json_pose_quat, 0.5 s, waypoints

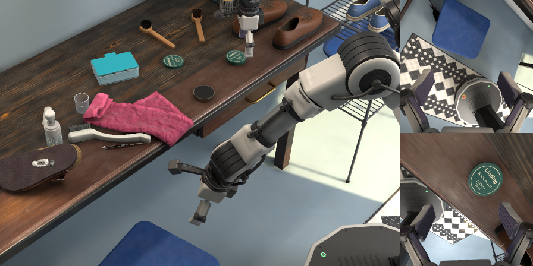R 432 -533 83, -1 1 -100, 0 -100 -1, 96. L 660 163 174, 24 -32 -92, -32 -92 23, 96. Camera 788 1059 1249, -10 -72 -69, -99 11 3
{"right": {"position": [0.432, -0.533, 0.083], "rotation": [0.007, -1.000, 0.000, 0.006], "gripper": 0.096}, "left": {"position": [0.660, 0.163, 0.174], "rotation": [0.142, 0.969, -0.144, 0.144], "gripper": 0.096}}

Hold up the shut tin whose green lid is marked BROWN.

{"right": {"position": [0.451, -0.569, 0.055], "rotation": [0.001, -1.000, -0.001, 0.001]}, "left": {"position": [0.656, 0.146, 0.168], "rotation": [0.178, 0.951, -0.178, 0.179]}}
